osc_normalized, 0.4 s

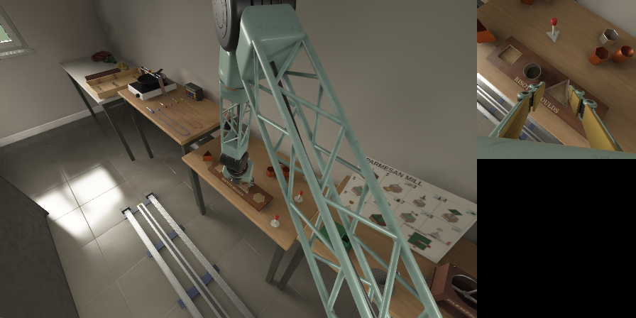R 711 373 65, 42 -1 -91, -1 -100 1, 64. Base. Head 14 45. Camera 59 230 889, 69 18 -70, 25 -97 0

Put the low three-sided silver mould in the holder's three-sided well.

[0.000, -0.001, -0.014, 0.004, -0.005, 0.003, 0.35, 0.000, 0.000, 0.000, 0.000, 0.000]
